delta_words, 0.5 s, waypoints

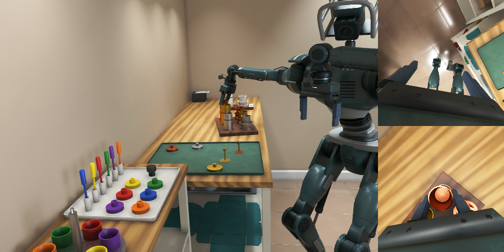R 190 405 2027, -28 94 21, 63 1 78, 52. L 403 285 1049, 0 100 0, -53 0 85, 110. Base. Camera 536, -2 26 97, 100 7 0

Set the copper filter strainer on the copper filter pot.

R down 13 close 8 L right 0
